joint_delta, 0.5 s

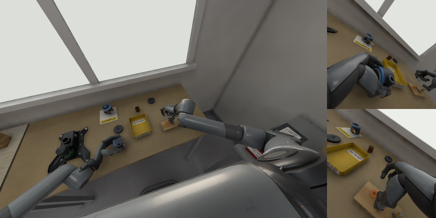R joints 13 55 -45 119 26 -52 48, 504 -150 65, -4 14 -99, 96 27 0, 23, tips 17 19 108, 26 74 109, 6 44 75, -13 40 67. L joints -6 66 -39 101 -159 -22 -70, 420 163 53, 19 -95 -25, -97 -22 8, 51, tips 17 -9 124, 27 -86 125, 6 -67 124, -15 -73 121. Torso joints 715. Base. Camera 123 -20 664, 60 -17 -78, -27 -96 0

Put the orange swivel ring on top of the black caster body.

R500500500500500500500499t500500500i500500500m500500500r500500500 L528503460480540497464485t502473496i499514499m500508498r500503499 B500500500
